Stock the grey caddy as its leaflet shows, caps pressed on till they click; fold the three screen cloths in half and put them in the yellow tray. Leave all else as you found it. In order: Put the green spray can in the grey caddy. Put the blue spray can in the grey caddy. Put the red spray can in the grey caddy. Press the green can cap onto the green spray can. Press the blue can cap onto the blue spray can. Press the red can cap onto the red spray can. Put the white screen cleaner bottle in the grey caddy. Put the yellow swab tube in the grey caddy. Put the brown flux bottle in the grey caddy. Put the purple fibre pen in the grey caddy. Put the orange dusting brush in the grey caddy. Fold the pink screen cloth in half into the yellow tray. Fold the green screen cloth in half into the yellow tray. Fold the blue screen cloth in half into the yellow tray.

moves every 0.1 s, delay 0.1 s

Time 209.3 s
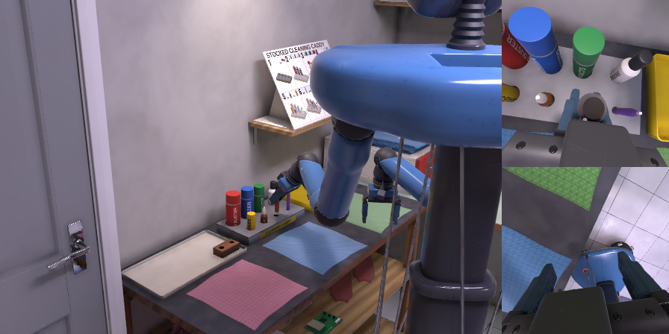C521 R612713674500600500599500490094e648662603 L523709710454579541567500574019e559669607

L500505501
hold
hold
hold
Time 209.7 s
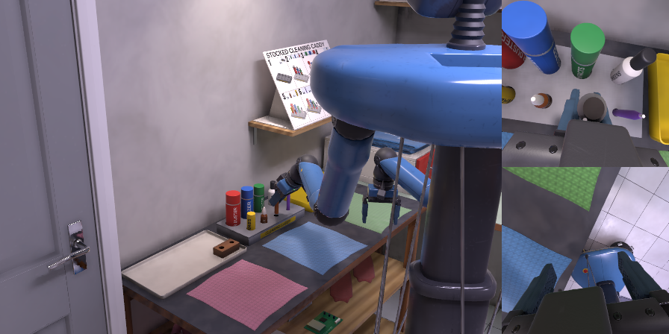C521 R612713674500600500599500490094e648662603 L523711711454579541567500574019e559669607

L500501500
L500502500
L500503500
L500505500
L500507500
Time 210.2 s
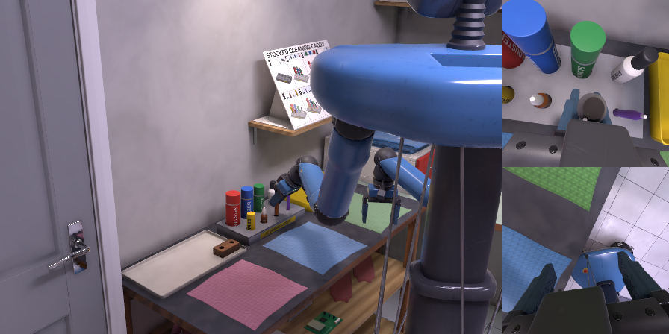C521 R612713674500600500599500490094e648662603 L523712711454579541567500574019e559669607

L500508500
L500508500
L500507500
L500508500
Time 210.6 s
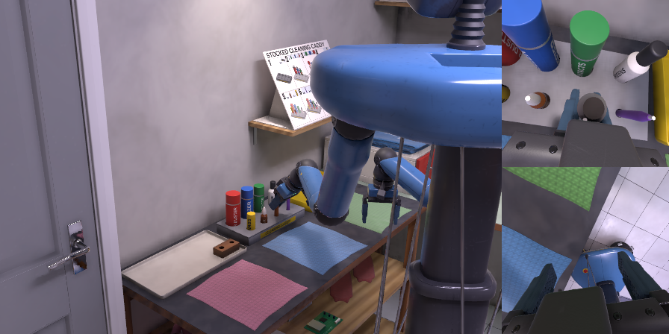C521 R612713674500600500599500490094e648662603 L523716711454579541567500574019e559669607

L500508499
L500507500
L500507499
L500505500
